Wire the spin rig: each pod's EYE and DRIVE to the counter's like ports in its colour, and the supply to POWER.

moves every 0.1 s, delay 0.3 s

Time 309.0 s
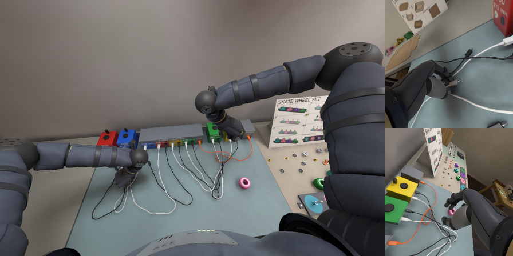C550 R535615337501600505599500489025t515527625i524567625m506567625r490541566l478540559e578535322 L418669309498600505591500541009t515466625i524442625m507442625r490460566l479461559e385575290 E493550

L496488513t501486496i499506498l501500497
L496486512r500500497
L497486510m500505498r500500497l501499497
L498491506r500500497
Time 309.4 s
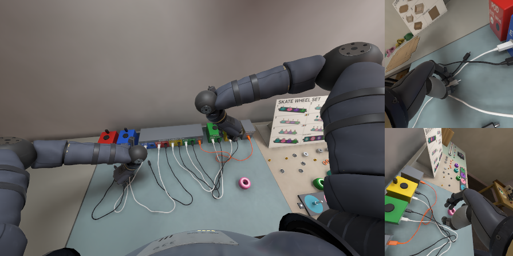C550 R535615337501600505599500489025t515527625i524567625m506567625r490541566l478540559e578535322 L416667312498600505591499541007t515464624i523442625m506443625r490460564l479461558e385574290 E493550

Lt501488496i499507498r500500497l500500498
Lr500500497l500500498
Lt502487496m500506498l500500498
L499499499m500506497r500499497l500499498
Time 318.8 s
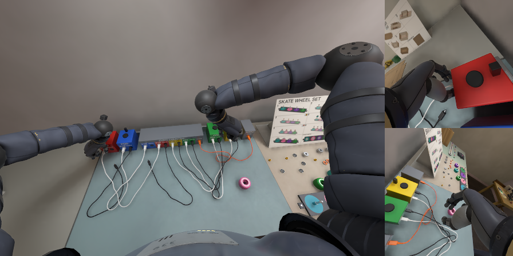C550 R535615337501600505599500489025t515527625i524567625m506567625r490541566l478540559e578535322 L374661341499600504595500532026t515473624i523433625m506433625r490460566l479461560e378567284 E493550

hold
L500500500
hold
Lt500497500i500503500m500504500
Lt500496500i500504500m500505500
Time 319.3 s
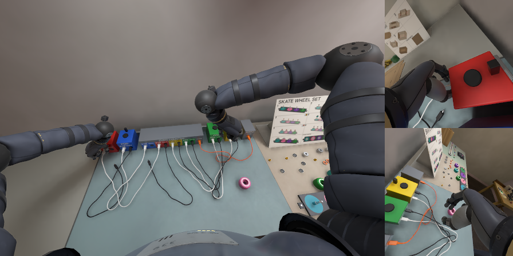C550 R535615337501600505599500489025t515527625i524567625m506567625r490541566l478540559e578535322 L373662342499600504595500532026t515473624i523433625m506433625r490460566l479461560e378568285 E493550

Lm500505500
Lt500496500i500504500m500505500
Li500504500m500505500
Lt499497500i500504500m500505500
Lt499497500i500504500m500505500
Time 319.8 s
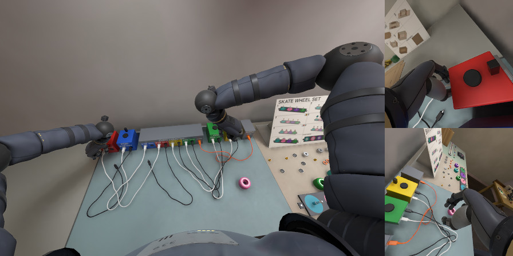C550 R535615337501600505599500489025t515527625i524567625m506567625r490541566l478540559e578535322 L373662342499600504595500532018t516470624i523436625m506438625r490460566l479461560e378568285 E493550

Lt500496500i500504500m500505500
Lt500501500i500504500m500500499
Li500504500m500499499
Lt500497499i500501500m500503499
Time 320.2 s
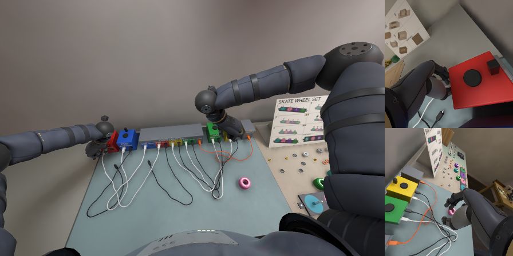C550 R535615337501600505599500489025t515527625i524567625m506567625r490541566l478540559e578535322 L373662342499600504595500532010t515467624i524442625m507443626r490460566l479461560e378568285 E493550

Lt501484496i499505498m499509497r500500498l500500499
Lt503473490i497511495m499514494r500500497l500500497
Lt504466484i497515493m498517491
Li497515493m498517491r500500497l501500497
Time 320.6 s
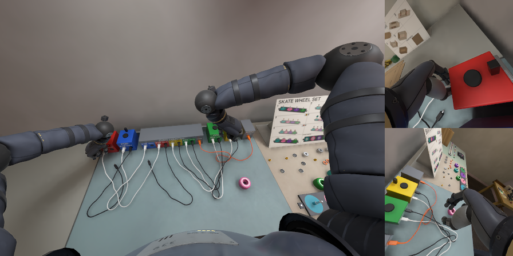C550 R535615337501600505599500489025t515527625i524567625m506567625r490541566l478540559e578535322 L373662342499600504595500532009t515467624i524444626m507444625r490460566l479461560e378568285 E493550

Lt504467484r500500497
Lm496517491l501499498
Li497516493r500500497l500500498
hold
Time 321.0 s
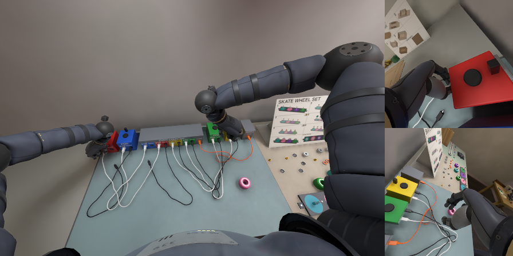C550 R535615337501600505599500489025t515527625i524567625m506567625r490541566l478540559e578535322 L373662342499600504595500532005t515465624i524445625m508445625r490460563l479461556e378568285 E493550

Lt505466484m496518491r500499497l500500498
hold
hold
Lr500499498l500499499
L501500502500499500500
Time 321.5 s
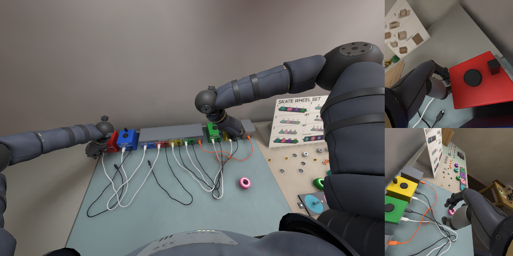C550 R535615337501600505599500489025t515527625i524567625m506567625r490541566l478540559e578535322 L373662341499600504595500532005t515465624i525445625m509445626r490460559l479460554e378568285 E493550

L502500504500498500500
L502500506501498500500r499499499l500499499
L502500507501498500500
L502500509501497500500
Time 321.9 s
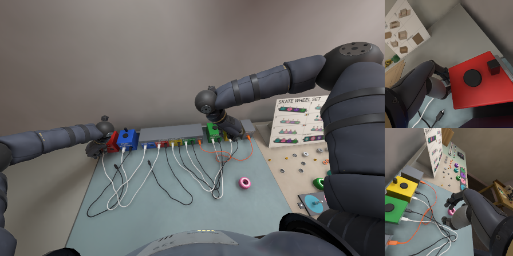C550 R535615337501600505599500489025t515527625i524567625m506567625r490541566l478540559e578535322 L373662342499600504594500533005t515465624i525445625m508445626r490458557l478459552e379568285 E493550

R501501501 L503500513501497499500
L504500515501498499500
L504501517501498500500
L505502517502496500500
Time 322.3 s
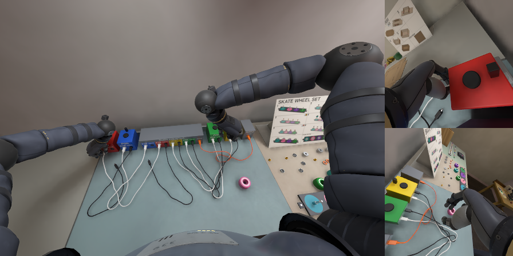C550 R535615337501600505599500489025t515527625i524567625m506567625r490541566l478540559e578535323 L374662343498600503593501537004t513464624i525445625m508445626r489458556l478458551e380569288 E493550

L506502518502496499500
L505501519502501499500
R500502505 L504500519503506499500t508469485m497522488r500499500
L505499520503502499500
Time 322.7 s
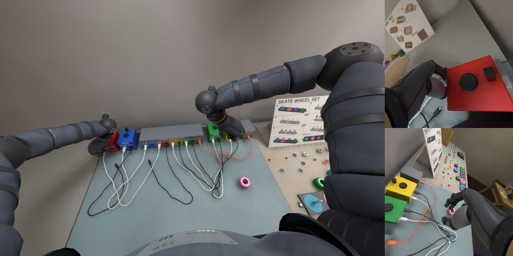C550 R535615337501600506599500489025t515527625i524567625m506567625r490541566l478540559e579535323 L374662345498600502590501543004t511462623i525445625m508442627r489458556l478458551e383571291 E493550

L506498520502496499500
L505498520502499499500
L504498520502505499500
L505499521502503499500
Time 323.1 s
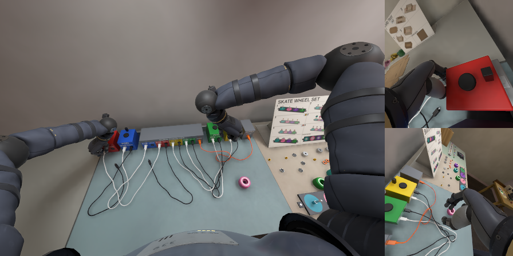C550 R535614337501600506599500489025t515527625i524567625m506567625r490541566l478540559e579535323 L374662346498600502590501543003t509460623i526444625m505441627r490457556l478458551e383571291 E493550

L505501521502499499500
L506501521502499499500
hold
L505501521
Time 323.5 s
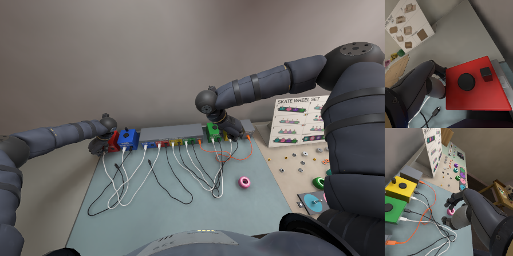C550 R535614337501600506599500489025t515527625i524567625m506567625r490541566l478540559e579535324 L374662346498600502590501543003t508460622i526444626m505440628r490457556l478458551e383571292 E493550

hold
L505500520
L504500514501504499500
L502500508501507499500
L501499502501509500500
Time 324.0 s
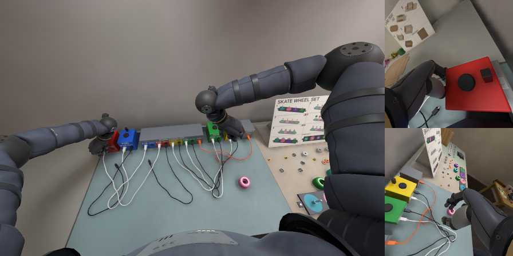C550 R535614337501600506599500489025t515527625i524567625m506567625r490541566l478540559e579535324 L374662346498600503590501544003t508459622i526443626m505440628r490457556l478458551e384571292 E493550

L499499497501509500500
R499501502 L499499496
R499500500 L500499497
R499500500 L500500496
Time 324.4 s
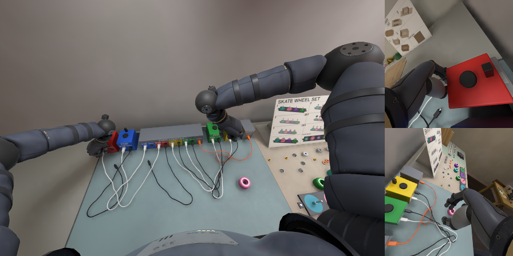C550 R535615337501600505599500489025t515527625i524567625m506567625r490541566l478540559e579535322 L374662343498600504594500535004t511461623i526443626m506441627r490457556l478458551e380569287 E493550

L499500496
hold
hold
R500499498 L499500499m499521489
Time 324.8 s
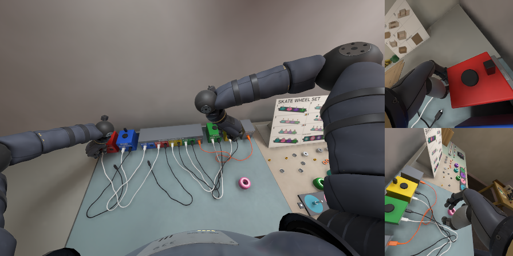C550 R535615337501600505599500489025t515527625i524567625m506567625r490541566l478540559e578535321 L373662342499600505595500532004t512462624i526443626m506443627r490457556l478458551e379568285 E493550

L499499502t505478490i495512495m499514492r500501502l500501501
L499499502t504496498i497500499m500501497r501504504l500501503
R501500500 L500498501t504509501i499491500m501491499r500502508l501502506
R501500500 L500490497t504511501i500489500m501490499r500501507
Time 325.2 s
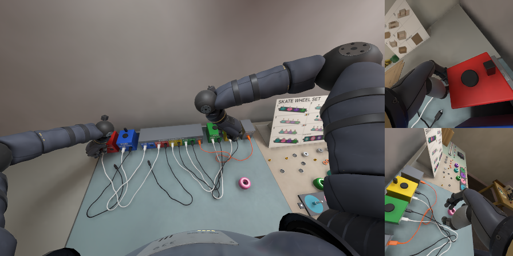C550 R535615337501600505599500489025t515527625i524567625m506567625r490541566l478540559e578535322 L373662343499600504595500532004t512462624i526444626m505443627r490457556l478458551e379568285 E493550

L500481491t504511501i499490500m501490499
L502476480500501500500t501505500i499496500m500496500r500500502l500500502e484481483
L504474472t500501500m500499500r500500502l500500502
L505479469t499499500i500501500m500501500r500500501
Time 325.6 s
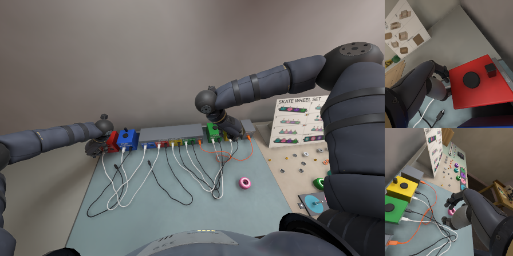C550 R535615337501600505599500489025t515527625i524567625m506567625r490541566l478540559e578535321 L373659342499600504595500532022t515471624i524435625m506435625r490460564l479461557e378567285 E493550

L504485471
L502490478m500501500
L501495485
L500498493
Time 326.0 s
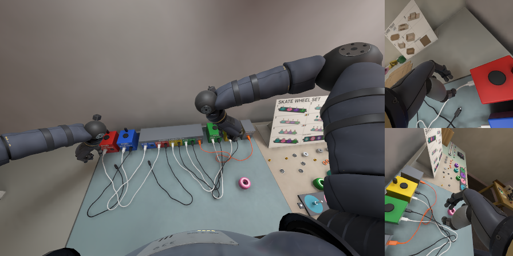C550 R535615337501600505599500489025t515527625i524567625m506567625r490541566l478540559e578535322 L375649330499600504595500531026t515474624i523433625m506432625r490460566l478461559e371560276 E493550

L500499498
hold
hold
hold
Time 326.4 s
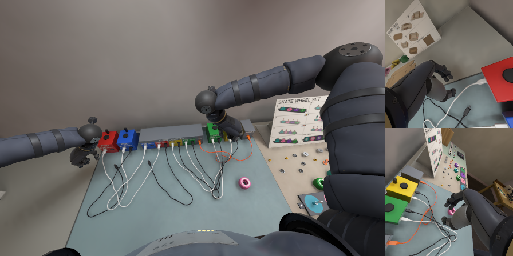C550 R535615337501600505599500489025t515527625i524567625m506567625r490541566l478540559e578535322 L375647325499600504595500531026t515473624i523433625m506433625r490460566l478461559e367559270 E493550

L514500499500499500500
L529500499500497500500
L543501499500495500500
L552501499500494500500
L556501499500493500500e522506531
L557501499500492500500e525506532
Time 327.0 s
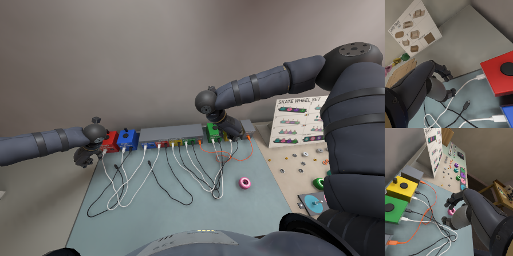C550 R535615337501600505599500489025t515527625i524567625m506567625r490541566l478540559e579535322 L380647324499600504595500533025t515473624i523433625m506433625r490460566l478461559e369559273 E493550

L557501498500492500500
L556501498500492500500
L556502499500492499500
L555505500500493499500e537504529
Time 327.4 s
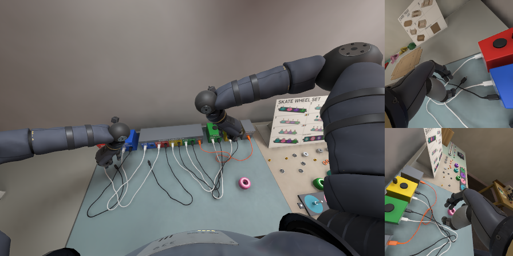C550 R535615337501600505599500489025t515527625i524567625m506567625r490541566l478540559e578535322 L405647324498600505590500543025t515473624i523433625m506433625r490460566l478461559e378562286 E493550

L548510502500494500500e539504527
L538514503500496500500e533509519
L522516503500498499500
L506515503
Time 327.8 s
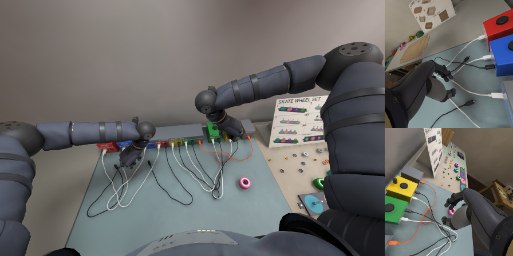C550 R535615337501600505599500489025t515527625i524567625m506567625r490541566l478540559e578535322 L427648323498600504585500553025t515473624i523433625m506433625r490460566l478461559e393567299 E493550

L499510502
L499504501
hold
L500500500
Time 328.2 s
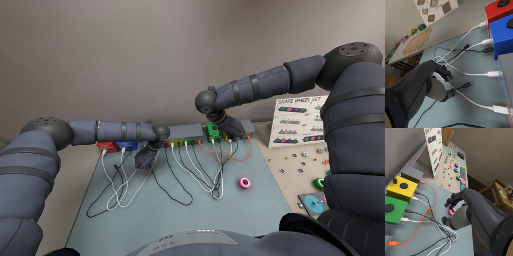C550 R535615337501600505599500489025t515527625i524567625m506567625r490541566l478540559e578535322 L441655325497600504582500557025t515473624i523433625m506433625r490460566l478461559e403571304 E493550

hold
hold
hold
L498506503
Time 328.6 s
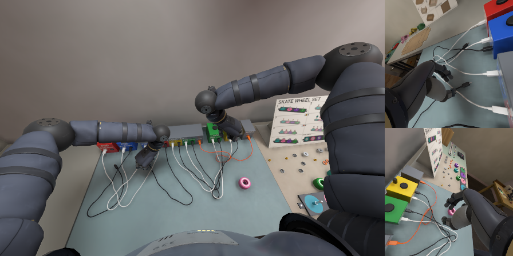C550 R535615337501600505599500489025t515527625i524567625m506567625r490541566l478540559e578535322 L441656325498600504582500557025t515473624i523433625m506433625r490460566l478461559e404572304 E493550

L497514506500499500500
L498522506
L498525504
L499521501
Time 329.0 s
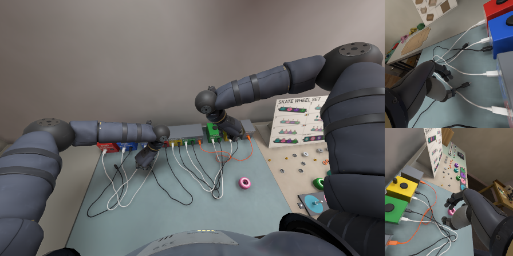C550 R535615337501600505599500489025t515527625i524567625m506567625r490541566l478540559e578535322 L440657326498600504582499557025t515473624i523433625m506433625r490460566l478461559e404572304 E493550

L500515499
L500508500
L500504500
L499502502
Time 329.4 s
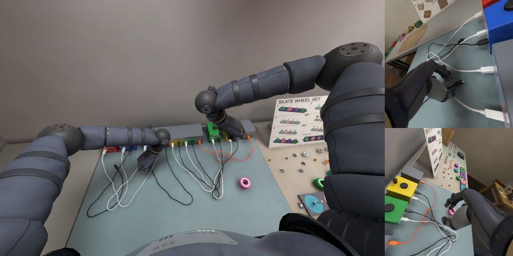C550 R535615337501600505599500489025t515527625i524567625m506567625r490541566l478540559e578535322 L439667327497600504582500558025t515473624i523433625m506433625r490460566l478461559e407578304 E493550

L498501504
L497500505
L497500505
L498501503
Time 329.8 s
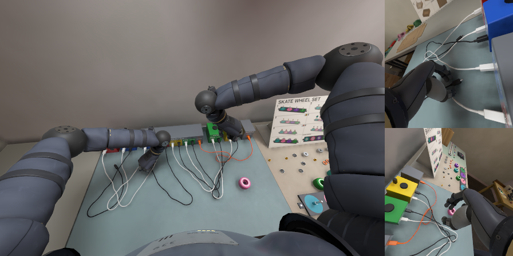C550 R535615337501600505599500489025t515527625i524567625m506567625r490541566l478540559e578535322 L439669327497600504582500558025t515473624i523433625m506433625r490460566l478461559e408579304 E493550

Lm500499501
hold
hold
L500501501t500495500i500505500m500504500
